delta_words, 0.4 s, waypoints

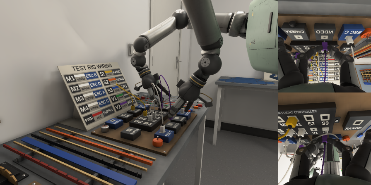R 100 234 840, 44 85 -27, 48 3 88, 10, tips 0 -15 146, 23 103 129, 0 13 144, -23 102 130. L 135 236 684, -48 85 22, -51 -7 -86, 10, tips 0 16 146, 23 -102 129, 0 -12 144, -23 -102 130. Base. Camera 317, 0 21 98, 100 0 0

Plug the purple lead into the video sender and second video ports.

R right 2 down 13 away 3 tipnear 1 close 10t500514495i500501499m500481491r500500499 L left 1 down 13 away 1 tipaway 0 close 10t500486495i500500500m500518491r500499500 B500500500
